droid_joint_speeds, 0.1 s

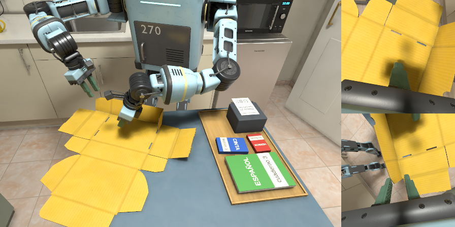R joints 90 53 -87 111 95 -77 -29, 405 -202 118, -11 27 -96, 99 -6 -13, 30. L joints 73 13 -73 80 73 -71 -22, 488 -46 51, 1 -44 -90, -99 -14 6, 0. Torso joints 500. Base. Camera 1023 279 612, -74 -18 -64, -26 97 3

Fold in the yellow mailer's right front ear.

[-0.17, 0.32, -0.06, 0.61, -0.25, 0.10, 0.11, 0.73, -0.16, -0.08, -0.04, -0.21, -0.02, 0.16, -0.30, 1.00, 0.000, 0.000, 0.000, 0.00]
